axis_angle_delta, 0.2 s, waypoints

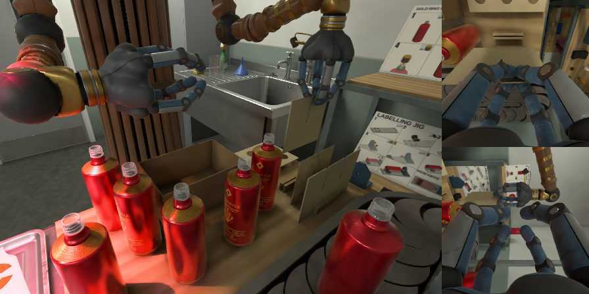R 570 -36 414, -5 100 0, 71 4 71, 30, tips 0 -25 179, 25 0 179, 0 25 179, -25 0 179. L 626 332 318, 1 0 -100, -75 67 -1, 4, tips 0 11 178, 11 0 178, -1 -12 178, -12 -1 178. Base. Camera 1022 -260 519, -73 48 -49, 54 84 1

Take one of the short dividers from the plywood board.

right position: 0.0 0.0 0.0; rotation: -0.62 0.71 -0.33 0.1; thumb: 0.0 0.0 0.0; index: 0.0 0.0 0.0; middle: 0.0 0.0 0.0; ring: 0.0 0.0 0.0
left position: 0.3 -0.1 2.7; rotation: -0.87 0.50 0.05 0.6; gripper: 0.0; thumb: 0.0 -1.3 -0.8; index: -1.9 -0.1 -1.3; middle: 0.1 1.9 -1.2; ring: 2.0 0.3 -1.3
base: 0.0 0.0 0.0
